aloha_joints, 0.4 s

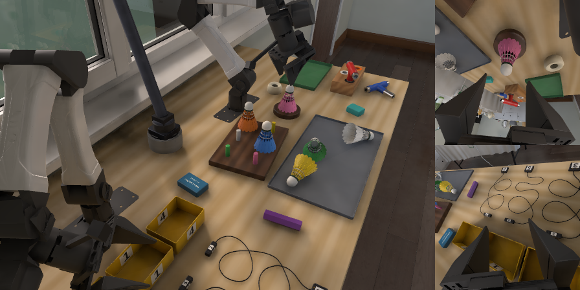R joints -57 -5 136 60 37 89, 302 -373 113, 60 54 -59, 55 -82 -18, 75. L joints -13 -41 129 70 106 36, 199 353 132, 30 34 -89, -79 62 -2, 75. Camera 600 -590 624, -46 65 -60, 82 57 0
[-0.225, -0.724, 2.256, 1.221, 1.842, 0.633, 1.00, -0.991, -0.080, 2.373, 1.047, 0.643, 1.553, 1.00]

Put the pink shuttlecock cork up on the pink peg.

[-0.281, -0.670, 2.386, 1.044, 1.821, 0.576, 0.68, -0.991, -0.080, 2.373, 1.047, 0.643, 1.553, 1.00]
